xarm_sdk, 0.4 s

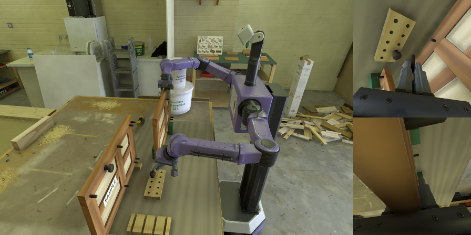R 554 11 284, 0 38 -93, -100 0 0, 28. L 529 501 175, 55 -20 -81, 82 31 48, 9. Base. Camera 363 1205 866, 9 -86 -51, -100 -10 0
right.set_servo_cartesian([554.1, 10.6, 283.6, -179.9, 22.1, -90.2])
right.set_gripper_position(257)
left.set_servo_cartesian([529.1, 500.7, 174.8, 149.7, 19.5, 99.7])
left.set_gripper_position(79)
base.move(0.0, 0.0, 0.0)

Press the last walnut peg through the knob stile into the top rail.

right.set_servo_cartesian([556.5, 11.8, 270.7, -180.3, 22.9, -90.0])
right.set_gripper_position(165)
left.set_servo_cartesian([517.1, 468.6, 211.8, 137.7, 8.4, 84.7])
left.set_gripper_position(0)
